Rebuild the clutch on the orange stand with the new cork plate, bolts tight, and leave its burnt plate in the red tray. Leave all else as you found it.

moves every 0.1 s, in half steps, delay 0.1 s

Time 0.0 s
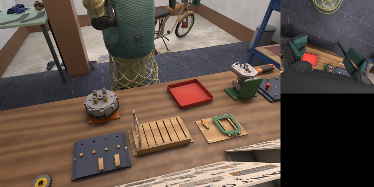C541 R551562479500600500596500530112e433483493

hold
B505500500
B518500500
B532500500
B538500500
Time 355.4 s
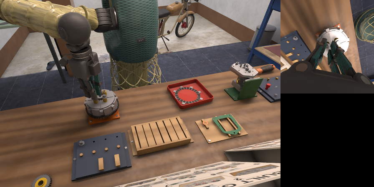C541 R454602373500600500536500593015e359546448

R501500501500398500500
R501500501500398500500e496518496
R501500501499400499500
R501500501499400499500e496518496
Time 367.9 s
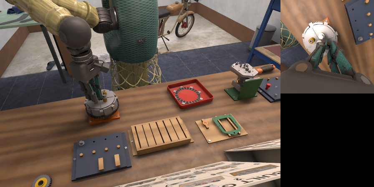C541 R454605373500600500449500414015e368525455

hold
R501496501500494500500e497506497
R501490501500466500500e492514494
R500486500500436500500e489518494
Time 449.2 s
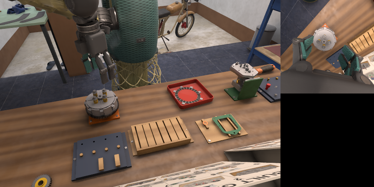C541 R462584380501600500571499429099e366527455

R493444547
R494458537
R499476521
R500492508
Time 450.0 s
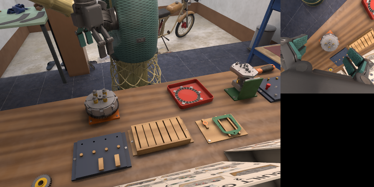C541 R460570392501600500571500429112e362523462

hold
hold
hold
hold
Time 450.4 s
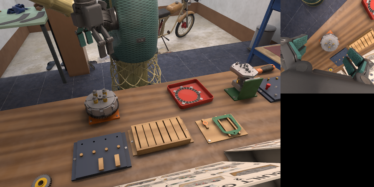C541 R460570392501600500571500429112e362522462

hold
hold
hold
hold
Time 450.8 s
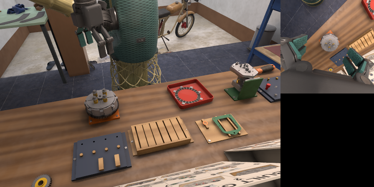C541 R460570392501600500571500429112e362522462

done
